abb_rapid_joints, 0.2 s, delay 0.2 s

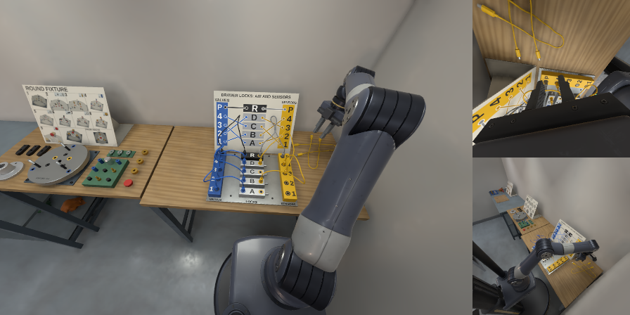R joints 23 46 51 9 95 39, 557 -168 189, -13 23 -96, -88 -48 1, 30. Torso joints 502. Base. Camera 18 157 662, 63 4 -78, 6 -100 0
MoveAbsJ [22.5,45.5,51.1,9.2,95.5,38.6], vmax, fine, tool0;
g_MoveTo 29.7;
Set_torso [502.4];
Set_base [0.0,0.0,0.0];

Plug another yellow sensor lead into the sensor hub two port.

MoveAbsJ [25.2,55.6,43.1,15.9,99.7,41.6], vmax, fine, tool0;
Set_base [0.0,-0.1,0.0];
